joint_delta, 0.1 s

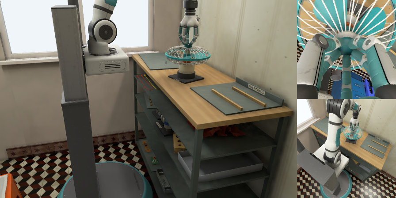R joints -9 15 106 0 59 116, 548 83 1114, 0 0 -100, -29 -96 -1, 24, tips 0 -23 148, 18 -6 146, 11 15 146, -11 15 146, -19 -6 146. Torso joints 741. Base. Camera -49 -1188 1359, 25 88 -40, 96 -27 0

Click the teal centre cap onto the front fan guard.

R500478495499529500534t500489500i518494501m512516501r488516501l483494501 B500500500
